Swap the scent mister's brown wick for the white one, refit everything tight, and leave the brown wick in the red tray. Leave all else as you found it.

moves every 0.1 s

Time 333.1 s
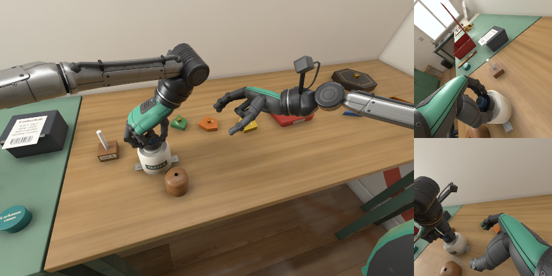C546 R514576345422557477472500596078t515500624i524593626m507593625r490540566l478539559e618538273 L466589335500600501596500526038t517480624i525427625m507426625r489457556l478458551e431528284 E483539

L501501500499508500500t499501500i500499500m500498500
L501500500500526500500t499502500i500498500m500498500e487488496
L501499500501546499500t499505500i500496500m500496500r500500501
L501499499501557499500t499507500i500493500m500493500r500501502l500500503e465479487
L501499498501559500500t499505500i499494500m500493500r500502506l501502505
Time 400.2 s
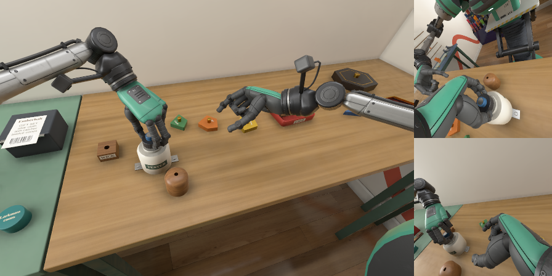C546 R515576345422557476471500596039t515509625i515584626m506544574r490540566l478539559e618541272 L466588335501600500419501559037t516479624i524428625m507426625r490457555l478458550e411539277 E483539

L499501500500508501500t500498500i500501500m500501500e509496505
L499501501500502501500t500501500i500499500m500499500
L500501501500496500500t500501500i500498500m500498500
L500501500500486500500t500502500i500498500m500498500
L499500500500466500500t500502500i500498500m500498500
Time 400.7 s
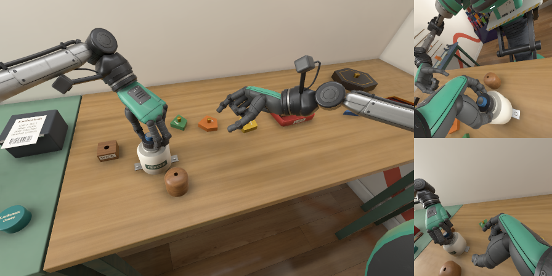C547 R514576345422557476471500596039t515509625i515584626m506544574r490540566l478539559e618541272 L466589335499600500413500549042t516481624i524425625m507423625r490457555l478458550e411539277 E483539

L500499500499449500500t500505500i500495500m500496500r500501502l500501501e456498471
L500498499499442500500t499505500i500494500r500504504l501502505
L500498499500443499500i500496500r500501505l500501504e462486467
L501499499500448499500i500499500r500501503l500500504e472478473
L502498499500454499500m499500500r500499504l501501504
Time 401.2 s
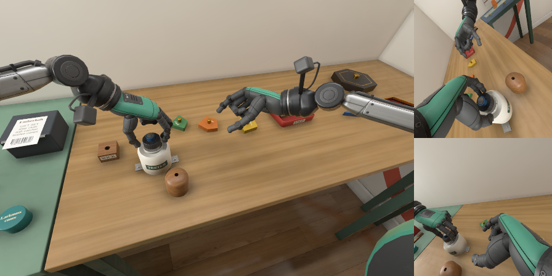C546 R514576345422557476471500596039t515509625i515584626m506544574r490540566l478539559e618542272 L466590335499600499411499455051t515486624i524419625m507420625r490459561l478460556e392534263 E483539

L502499500500458499500r500500504
L501499500500460499500l501501503e497474494
L501500500499462499500r500500502
L501500500499461500500e507481505
L501500500499456500500r500501501
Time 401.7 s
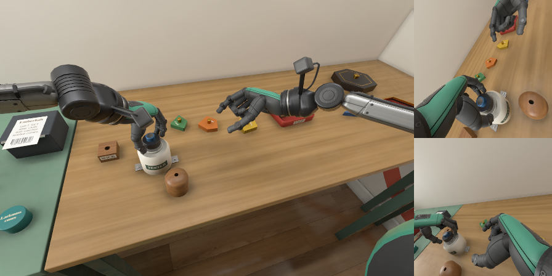C546 R514576345422557476471500596039t515509625i515584626m506544574r490540566l478539559e618542272 L466590335500600499457499410052t515486624i524420625m506420625r490459565l479461559e390522261 E483539

L500499501499453500500r500501501
L500500501499448500500e525498524
L500501501499443501500
L500500502499440501500e542499532
L500499501498440501500
